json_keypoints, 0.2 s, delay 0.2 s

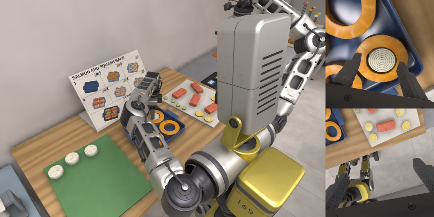R 325 -326 424, 0 0 -100, 0 -100 0, 110. L 526 -55 58, 0 0 -100, 77 -64 0, 62. Base. Camera -89 412 755, 57 -50 -65, -64 -77 3
{"right": {"points": [324.6, -325.9, 543.5, 324.6, -260.8, 423.6, 324.7, -390.8, 423.5]}, "left": {"points": [525.8, -54.9, 178.3, 557.6, -81.2, 58.4, 494.8, -28.4, 58.2]}, "base": [0.0, 0.0, 0.000]}

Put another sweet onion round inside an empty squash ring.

{"right": {"points": [324.7, -325.5, 543.6, 324.7, -260.5, 423.6, 324.8, -390.5, 423.6]}, "left": {"points": [526.5, 33.3, 197.4, 561.7, 3.1, 77.6, 491.1, 62.3, 77.3]}, "base": [-0.1, 0.0, 0.000]}
